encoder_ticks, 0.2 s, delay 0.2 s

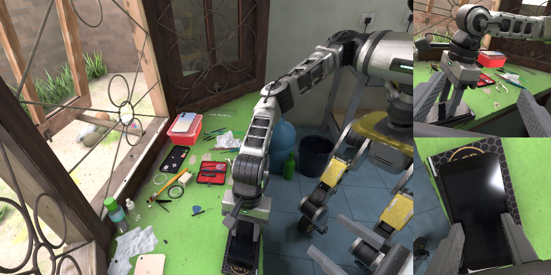R joints 74 5 -76 41 -109 78 -4, 605 -64 44, 10 8 -99, 62 -78 0, 44. L joints 47 34 -45 67 142 -67 90, 537 92 186, 7 -100 0, -100 -7 0, 86. Torso joints 368. Camera 807 162 586, -39 -71 -59, -83 54 -10
2884,2105,1179,2512,806,2931,2004,44,2582,2436,1535,2810,3662,1281,3076,86,368

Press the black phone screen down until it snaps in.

2874,2093,1176,2484,804,2915,1990,44,2583,2434,1534,2806,3662,1280,3075,86,368
